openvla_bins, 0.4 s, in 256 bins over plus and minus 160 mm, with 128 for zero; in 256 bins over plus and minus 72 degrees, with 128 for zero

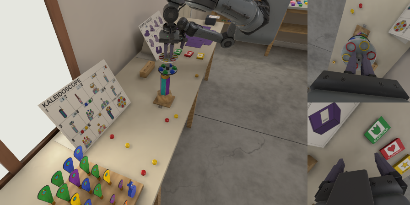R 183 -431 1500, -10 63 77, 84 -36 41, 94. L 79 -257 1004, 1 75 67, -99 -10 12, 18. Base. Camera 778, -1 -74 -67

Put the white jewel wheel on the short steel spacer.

128 128 128 128 128 128 255 127 131 130 130 129 127 0 128 128 128
